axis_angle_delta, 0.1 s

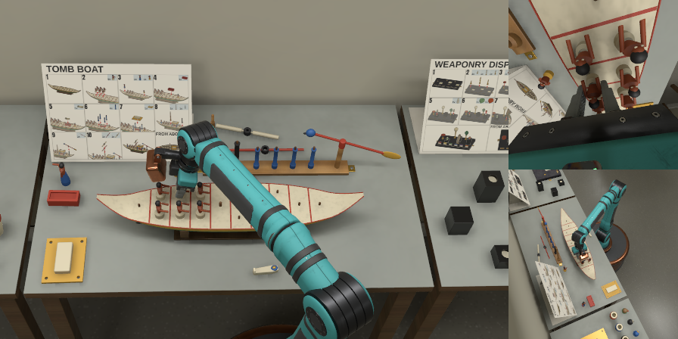R 494 221 126, 7 23 -97, -98 19 -2, 28. Camera -588 331 1696, 57 -17 -81, -22 -97 5

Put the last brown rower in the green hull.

position: 0.0 0.0 -0.8; rotation: 0.42 -0.90 -0.08 0.1; gripper: 1.8
